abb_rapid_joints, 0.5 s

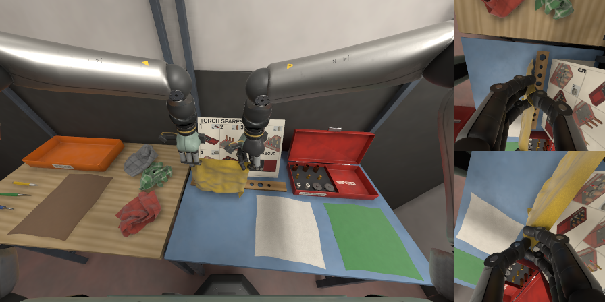R joints 123 19 -119 106 -65 25 145, 502 -83 230, 0 0 -100, 87 49 0, 0, tips 0 -6 144, 23 -1 145, 0 9 150, -23 -4 145. L joints 123 24 -120 105 -68 24 -16, 520 126 232, 1 1 -100, 100 -7 1, 0, tips 0 5 145, 23 2 144, 0 -9 149, -23 1 144. Torso joints 792. Base. Head 0 45. Camera 138 -1 671, 70 0 -71, 0 -100 0
T_ROB_R: MoveAbsJ [123.4,19.0,-119.3,105.9,-65.0,25.5,144.9], vmax, fine, tool0;
T_ROB_R: g_MoveTo 0.0;
T_ROB_R: Set_thumb [0.0,-6.0,144.0];
T_ROB_R: Set_index [23.0,-0.9,144.6];
T_ROB_R: Set_middle [0.0,9.4,149.8];
T_ROB_R: Set_ring [-23.0,-3.6,144.6];
T_ROB_L: MoveAbsJ [122.9,24.4,-119.8,105.1,-68.2,23.8,-16.3], vmax, fine, tool0;
T_ROB_L: g_MoveTo 0.0;
T_ROB_L: Set_thumb [0.0,5.1,145.4];
T_ROB_L: Set_index [23.0,1.8,144.2];
T_ROB_L: Set_middle [0.0,-8.9,149.1];
T_ROB_L: Set_ring [-23.0,1.4,144.4];
Set_torso [792.1];
Set_base [0.0,0.0,0.0];
Set_head [0.0,45.0];

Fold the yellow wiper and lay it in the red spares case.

T_ROB_R: MoveAbsJ [121.8,18.5,-117.3,112.4,-63.9,21.5,152.0], vmax, fine, tool0;
T_ROB_R: Set_thumb [0.0,1.3,139.9];
T_ROB_R: Set_index [23.0,-0.3,144.6];
T_ROB_R: Set_middle [0.0,-4.7,144.1];
T_ROB_R: Set_ring [-23.0,-3.6,144.9];
T_ROB_L: MoveAbsJ [122.3,29.0,-120.0,114.2,-67.1,19.3,-12.1], vmax, fine, tool0;
T_ROB_L: Set_thumb [0.0,-6.0,139.5];
T_ROB_L: Set_index [23.0,2.6,143.8];
T_ROB_L: Set_middle [0.0,4.5,143.6];
T_ROB_L: Set_ring [-23.0,2.3,143.8];
